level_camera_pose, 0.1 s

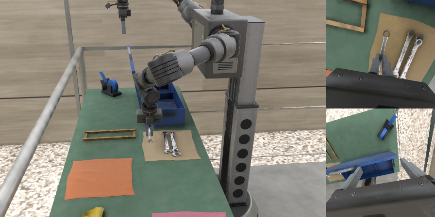R -229 367 1919, 0 100 0, -12 0 99, 110. L -63 727 1328, -2 99 14, 100 1 8, 10. Base. Camera 786, 0 41 91, 100 0 0
R443592730500600500488500599110 L484682582498599514600501508010 B500500500

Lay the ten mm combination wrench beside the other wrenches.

L495682582499599514600500508000
